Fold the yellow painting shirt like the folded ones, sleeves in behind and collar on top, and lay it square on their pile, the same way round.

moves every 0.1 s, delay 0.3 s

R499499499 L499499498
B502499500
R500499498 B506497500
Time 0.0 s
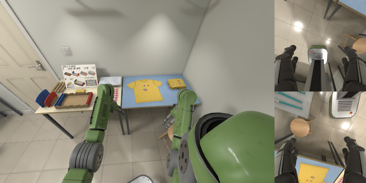C544 R565658339500600500409500458126t518426647i518574647m482574647r482426647e543621270 L456659350500600500591500542126t518574647i518426647m482426647r482574647e453611274 E475544

B512493500
L500500501 B518490500
B524487500
B530484500
B535480500
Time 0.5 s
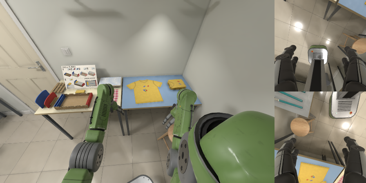C544 R565658340500600500409500458126t518426647i518574647m482574647r482426647e543621272 L456658351500600500591500542126t518574647i518426647m482426647r482574647e453611276 E475544

B540477500
R500500500 B544475500
B548474500
B552472501
B555470501
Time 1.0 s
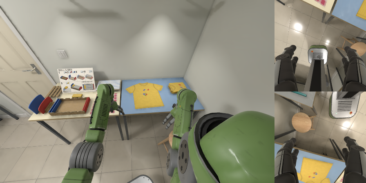C544 R565658339500600500409500458126t518426647i518574647m482574647r482426647e543621270 L456658350500600500591500542126t518574647i518426647m482426647r482574647e453611275 E475544

B556469500
B558467500
B560467500
B561466500
L500500499 B560467500
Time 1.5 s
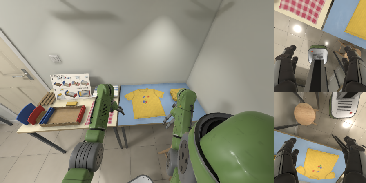C544 R565658339500600500409500458126t518426647i518574647m482574647r482426647e543621270 L456659350500600500591500542126t518574647i518426647m482426647r482574647e453611274 E475544

B559467501
B558468501
B555469500
B552471500
B549473500
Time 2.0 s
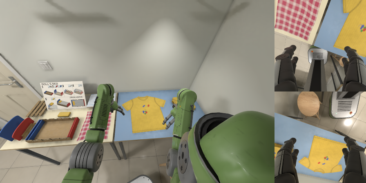C544 R565658339500600500409500458126t518426647i518574647m482574647r482426647e543621269 L456659350500600500591500542126t518574647i518426647m482426647r482574647e453611274 E475544

B546475500
B542477500
B537480500
B532482500
B526485500
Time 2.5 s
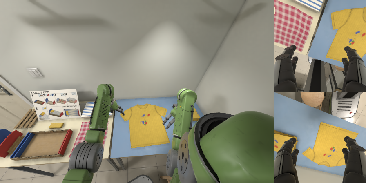C544 R565658338500600500409500458126t518426647i518574647m482574647r482426647e543621269 L456659349500600500591500542126t518574647i518426647m482426647r482574647e452611273 E475544

B521488500
B514492500
B508496500
hold
hold
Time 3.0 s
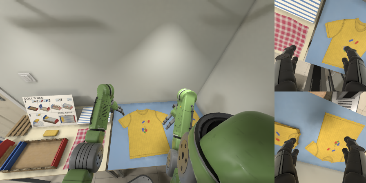C544 R565658338500600500409500458126t518426647i518574647m482574647r482426647e543621268 L456659349500600500591500542126t518574647i518426647m482426647r482574647e452611273 E475544

hold
hold
hold
hold
E489513
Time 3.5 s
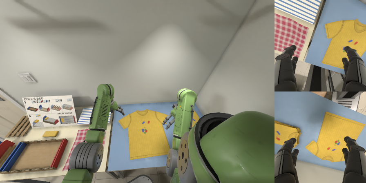C544 R565658339500600500409500458126t518426647i518574647m482574647r482426647e543621270 L456658350500600500591500542126t518574647i518426647m482426647r482574647e453611275 E475544

E472535
E456555
E454557
hold
hold
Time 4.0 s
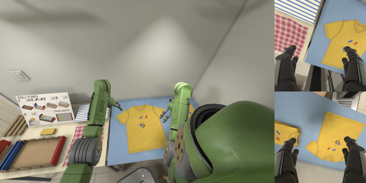C550 R555656345500600500413500450126t518426647i518574647m482574647r482426647e539619274 L446656347500600500587500550126t518574647i518426647m482426647r482574647e449609271 E471550

hold
hold
hold
hold
hold
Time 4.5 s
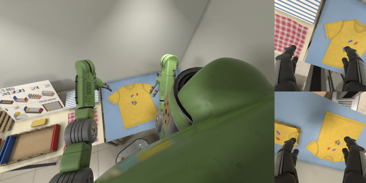C558 R542654353500600500419500441126t518426647i518574647m482574647r482426647e534617280 L433654342500600500581500559126t518574647i518426647m482426647r482574647e445607267 E464558

R500500498 L500500498
R500505498e500506501 L500505498e500506501
R500514499e500515501 L500514499e500514501
R500522499e500522501 L499522499e500521501
R499526499e500526500 L499526499e500524500
R499526498e500526500 L500526498e500525500
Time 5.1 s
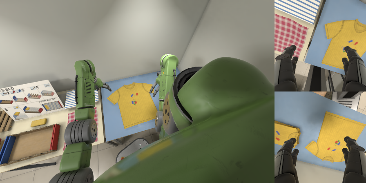C558 R542654353500600500419500441126t518426647i518574647m482574647r482426647e534617281 L433654342500600500581500559126t518574647i518426647m482426647r482574647e445607268 E464558

R500524498e500525500 L500525498e500525500
R500520498e500522501 L500520498e500523501
R500513499e500515502 L500512498e499517502
Re500507503
hold
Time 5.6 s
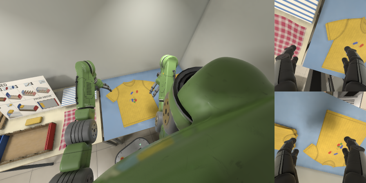C558 R542655353500600500419500441126t518426647i518574647m482574647r482426647e534617280 L433655342500600500581500559126t518574647i518426647m482426647r482574647e445607267 E464558

R500499498
hold
hold
R499500499500499500500t500501500i500499500m500499500r500501500 L500501498500499500500t500499501i500502501m500502501r500498501
R497500501500498500500t500506502i500491503m500491503r500509503 L500501497500498500500t500493502i500510503m500510503r500490503
R495500502500496500500t500502500i500498500m500498500r500502500 L502502495500496500500t500498500i500502500m500502500r500498500
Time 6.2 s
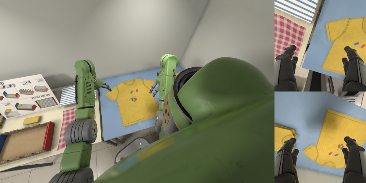C558 R542654353500600500419500441126t518426647i518574647m482574647r482426647e534617281 L433654342500600500581500559126t518574647i518426647m482426647r482574647e445607268 E464558

R493500503500494500500t500503501i500495502m500495502r500505502 L503503494500494500500t500497500i500504501m500504501r500496501
R491500504500492500500t500512503i500482504m500482504r500518504 L504504492500492500500t500488503i500518504m500518504r500482504
R489500506501491500500t500503499i500499498m500499498r500501498 L505506490500490500500t500498499i500502499m500502499r500498499
R487501507501489500500i500503497m500503497r500497497 L506507488500489500500t500501498
R485502508500487500500t500498499i500504499m500504499r500496499 L506508487500487500500t500499499i500500499m500500499r500500499
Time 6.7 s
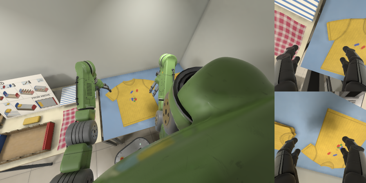C558 R540654354500600499424500436121t518431648i518568649m482568649r482432649e534617282 L434655341500600500576500564121t518569648i518432648m482432648r482568648e445609266 E464558

R483502509500485500500t500513502i500482502m500482502r500518502 L507508486500486500500t500501499i500497498m500497498r500504498
R482502510500484500500t500503499i500498499m500498499r500502499 L508509485500484500500t500496500i500504500m500504500r500496500
R481502510501483500500t500506500i500495500m500495500r500505500 L509509485500483500500t500487501i500517501m500517501r500483501
R480503509501483501500t500496498i500508497m500508497r500492497 L509510485500483500500t500497500i500501499m500501499r500499499
R479503509500483501500t500501500i500499500m500499500r500501500 L509510485500483500500t500497500i500503500m500503500r500498500
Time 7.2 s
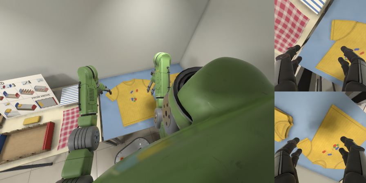C558 R532655359500600499440500420098t518441649i518556650m482556650r482444650e533617287 L437660335500600500560500580112t518565647i518437648m482437648r482564648e447615260 E464558

R479503510500482500500t500507500i500488500m500488500r500512500 L509510485500482500500t500504499i500494498m500494498r500506498
R479503510501482500500t500501499i500501499m500501499r500499499 L509510485500482500500t500500499i500502500m500502500r500497500
R479504509501482500500t500499499i500504498m500504498r500496498 L509510485500482499500i500498499m500498499r500502499
R478504508501482501500i500506498m500506498r500494498 L509509486500482499500r500501499
R478504508501482501500i500501499m500501499r500499499 L509509487500482500500t500498500i500500499m500500499r500500499
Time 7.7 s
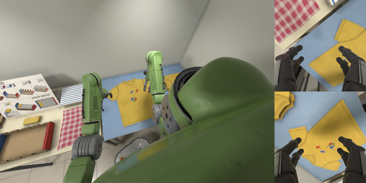C558 R522657365501600499468499405092t518444648i518553648m482553648r482447648e530617293 L442665328500600500532500595101t518559647i518442647m482442647r482558647e450622252 E464558

R478504507500482500500t500501500i500499500m500499500r500501500 L510509487500482500500t500495500i500505500m500505500r500495500
R478504507500482500500t500503500i500497500m500497500r500503500 L510509487500482500500t500498500i500501500m500501500r500498500
R479504507501482500500t500507500i500493501m500493501r500507501 L509508487500482500500t500496501i500506501m500506501r500494501
R478504507501482501500t500502500i500497500m500497500r500503500 L509508487499482500500t500490501i500516501m500516501r500484501
R477505506500482501500t500503501i500493501m500493501r500507501 L509509488499482500500t500500499i500500499m500500499r500499500
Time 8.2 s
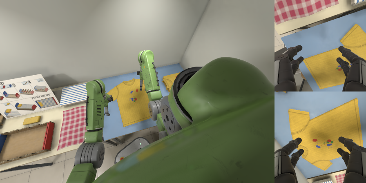C558 R510660370501600499501499400099t518442647i518558646m482558646r482442646e527616298 L447670321500600500499500600095t518555647i518445647m482445647r482556647e452627246 E464558

R478504506501482500500t500510501i500482500m500482500r500518500 L509508489500482500500t500494499i500510499m500510499r500489499
R478505505501482500500t500502500i500499500m500499500r500501500e492491507 L509508489500482500500t500502499i500495499m500495499r500505499e501506494
R478505504501482500500t500505499i500492499m500492499r500508499 L509507489500482499500i500498500m500498500r500503499
R478505504500482501500t500497499i500507499m500507499r500493499 L509507490500482499500t500501500
R477506504500482501500t500499500i500503500m500503500r500497500 L509508490500482500500t500498500i500500499m500500499r500501500
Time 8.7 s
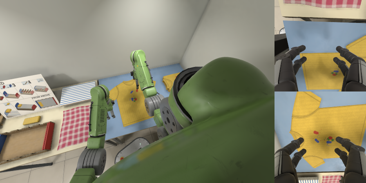C558 R499663374501600500533500406075t518452648i518543647m482543647r482456647e522615303 L452675315500600500466500594079t518549647i518454647m482454647r482545647e453631240 E464558

R477505504501482500500t500499500 L509507491500482500500i500501500m500501500r500499500
R477506503501482500500t500502500i500499500m500499500r500501500 L509507491500482500500t500497500i500502500m500502500r500497500
R477506503501482501500i500499500m500499500r500501500 L509506491500482500500t500496500i500505500m500505500r500495500
R477506502500482501500t500503500i500498500m500498500r500502500 L509507491500482500500t500490500i500513500m500513500r500487500
R477507501500482500500t500504500i500495500m500495500r500505500 L509506491500482500500t500498500i500502500m500502500r500498500
